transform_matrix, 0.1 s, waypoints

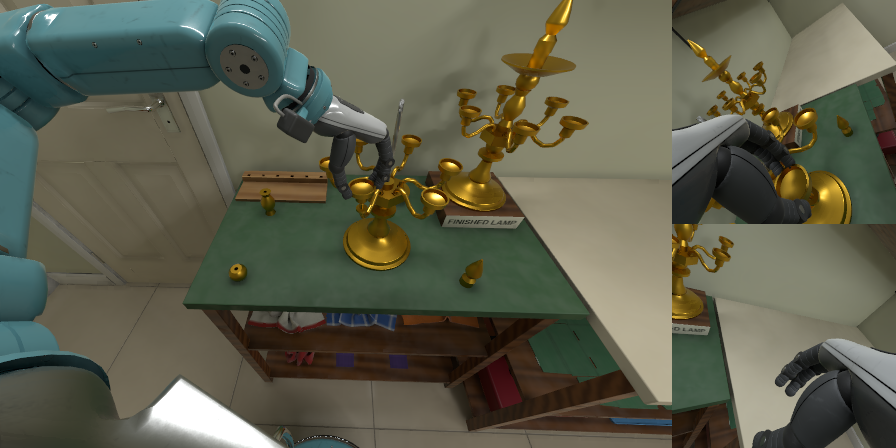R 455 -332 295, 5 12 -99, 91 -41 0, 52, tips 15 13 124, 24 80 125, 6 80 125. L 469 130 254, 1 -11 -99, -81 59 -7, 36, tips 15 -20 124, 24 -71 125, 6 -72 125. Base. Camera 171 34 489, 63 30 -72, 43 -90 0
right matrix: 0.407 0.912 0.053 0.455 0.904 -0.410 0.122 -0.332 0.133 -0.002 -0.991 0.295; gripper: 0.052; thumb: 0.015 0.013 0.124; index: 0.024 0.080 0.125; middle: 0.006 0.080 0.125
left matrix: -0.590 -0.807 0.012 0.469 -0.803 0.585 -0.109 0.130 0.081 -0.074 -0.994 0.254; gripper: 0.036; thumb: 0.015 -0.020 0.124; index: 0.024 -0.071 0.125; middle: 0.006 -0.072 0.125
base: 0.000 0.000 0.000

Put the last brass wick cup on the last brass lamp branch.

right matrix: 0.407 0.912 0.053 0.455 0.904 -0.410 0.122 -0.331 0.133 -0.002 -0.991 0.294
left matrix: -0.590 -0.807 0.009 0.469 -0.803 0.586 -0.110 0.129 0.083 -0.072 -0.994 0.238; gripper: 0.022; thumb: 0.016 -0.036 0.121; index: 0.023 -0.064 0.123; middle: 0.006 -0.065 0.123
base: -0.001 0.000 0.000
